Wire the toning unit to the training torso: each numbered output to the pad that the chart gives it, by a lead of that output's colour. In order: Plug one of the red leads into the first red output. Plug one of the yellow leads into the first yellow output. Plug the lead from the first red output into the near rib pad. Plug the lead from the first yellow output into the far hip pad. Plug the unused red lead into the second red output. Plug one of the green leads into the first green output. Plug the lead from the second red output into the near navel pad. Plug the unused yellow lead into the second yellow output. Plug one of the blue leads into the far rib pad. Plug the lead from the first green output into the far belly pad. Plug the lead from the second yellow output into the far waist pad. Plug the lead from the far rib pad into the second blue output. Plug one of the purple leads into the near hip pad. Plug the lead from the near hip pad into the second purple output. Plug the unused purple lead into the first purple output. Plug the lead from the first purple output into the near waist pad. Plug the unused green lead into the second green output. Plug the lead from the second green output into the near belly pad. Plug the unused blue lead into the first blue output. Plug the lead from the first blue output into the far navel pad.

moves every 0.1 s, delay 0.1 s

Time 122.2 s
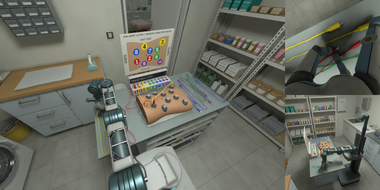C545 R429667369500600500572500570007t500487658i624500638m500513658r376500638e465611318

Ri496500504r504500504
Rt500503499i494500505m500495498r506500505
Ri493500505r507500505
hold
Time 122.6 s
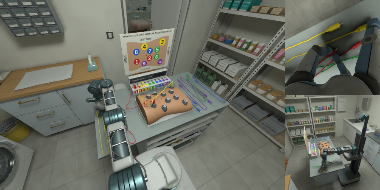C545 R429667369500600500572500570006t500487657i618500644m500513657r382500644e465611318

Ri495500504r506500504
R500501500
R500498500
R500493500
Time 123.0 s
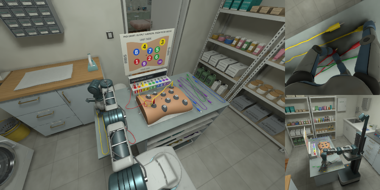C545 R429667369500600500572500570006t500487657i613500647m500513657r388500647e466610318

R499487499500498500500
R498484497500494501500
R492489493500485500500
R487496489500475500500
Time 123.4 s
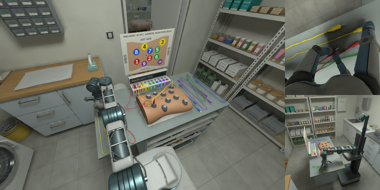C545 R427661367500600500564500577006t500487657i613500648m500513657r388500647e465605318

R484500487500468500500e492499495
R484500487499466499500e490499491
R483500485499465498500
R482500485499465497500
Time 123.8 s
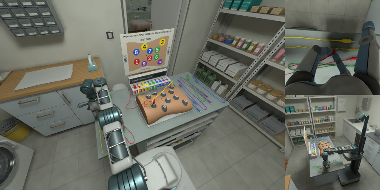C545 R420662361501600500519500598006t500487657i613500648m500513657r388500647e460605315

R482500486500466495500e483502494
R483501486501467494500e483505490
R485504487501472495500
R488508491501480497500
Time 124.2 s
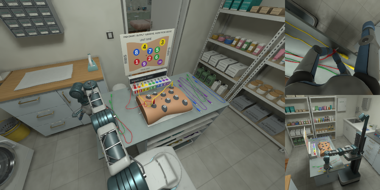C545 R413663355509600502472500596006t500487657i613500648m500513657r388500647e454607313

R490511494500489498500
R489512494
R491509496
R494505498
